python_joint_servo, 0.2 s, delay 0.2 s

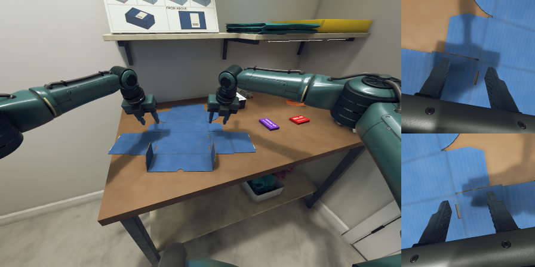R joints 101 30 -101 74 89 -71 54, 629 -164 71, 34 5 -94, -13 -99 -10, 50. L joints 97 19 -96 56 94 -71 30, 667 120 72, 32 -15 -94, -14 -98 11, 51. Torso joints 248. Base. Head -9 36. Camera 116 -13 392, 80 -12 -59, -15 -99 0
right.servo_j([1.768, 0.516, -1.762, 1.287, 1.553, -1.241, 0.935])
right.gripper.move(0.050)
left.servo_j([1.698, 0.333, -1.677, 0.970, 1.635, -1.235, 0.524])
left.gripper.move(0.051)
torso.move(0.248)
base.move(0.000, 0.000, 0.000)
head.move(-0.150, 0.633)

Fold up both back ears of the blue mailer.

right.servo_j([1.695, 0.434, -1.740, 1.022, 1.561, -1.212, 0.753])
left.servo_j([1.624, 0.107, -1.631, 0.461, 1.651, -1.232, 0.228])
